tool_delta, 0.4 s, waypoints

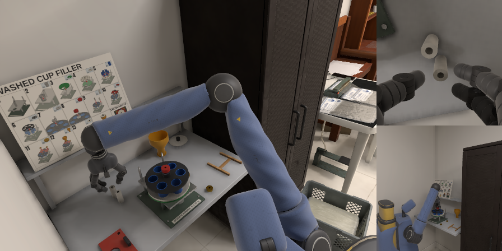R -402 748 767, -6 99 16, -92 1 -40, 37, tips 0 -31 176, 15 29 178, -15 29 178. Base. Camera 838, -5 54 84, 100 10 0

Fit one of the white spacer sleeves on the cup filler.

R500500503500500500493t500504500i500496500m500496500 B500500500
